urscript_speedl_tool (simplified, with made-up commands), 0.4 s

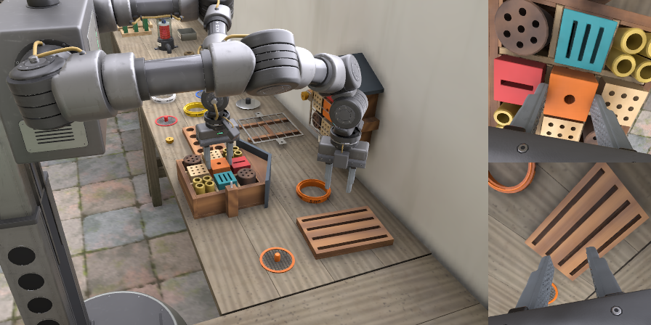R 231 639 895, 0 100 0, 95 0 -31, 40. L -73 682 1067, 0 100 0, -94 0 -33, 51. Base. Camera 1585, 0 54 84, 100 0 0

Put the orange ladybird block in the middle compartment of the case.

right: speedl(in_tool([0.000, 0.000, 0.000, 0.00, 0.00, 0.00]), a=5)
right: rq_move(162)
left: speedl(in_tool([0.000, 0.000, 0.002, 0.00, 0.00, 0.00]), a=5)
left: rq_move(102)
set_base([0.000, 0.000, 0.000])
